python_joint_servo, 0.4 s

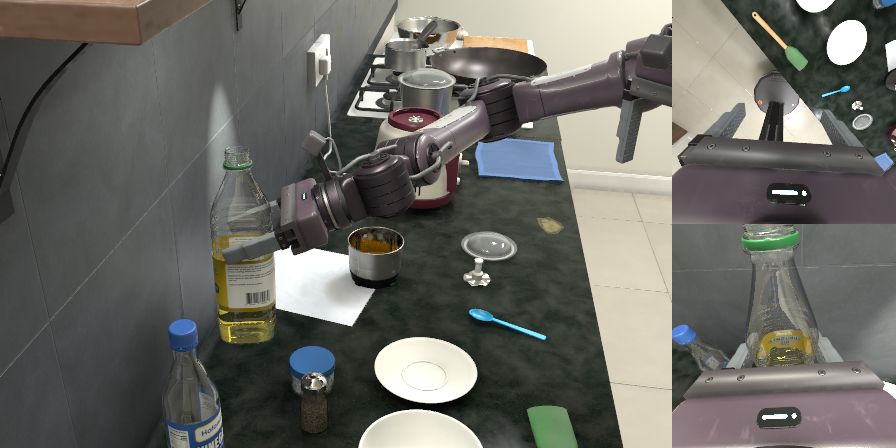R joints 49 56 -51 90 -7 -60 82, 720 -424 1151, 80 -48 -35, -52 -85 -1, 73. L joints 161 2 -119 100 -47 65 -165, 373 -49 1305, 0 0 -100, 0 -100 0, 110. Torso joints 828. Camera 1090 353 1635, -50 -73 -48, -83 56 0
right.servo_j([0.863, 0.970, -0.885, 1.568, -0.122, -1.055, 1.431])
right.gripper.move(0.073)
left.servo_j([2.813, 0.043, -2.080, 1.748, -0.813, 1.141, -2.872])
left.gripper.move(0.110)
torso.move(0.828)

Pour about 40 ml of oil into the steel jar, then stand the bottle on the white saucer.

right.servo_j([0.589, 1.211, -0.641, 1.954, -0.310, -1.155, 1.731])
right.gripper.move(0.068)
left.servo_j([2.812, 0.043, -2.081, 1.748, -0.813, 1.139, -2.872])
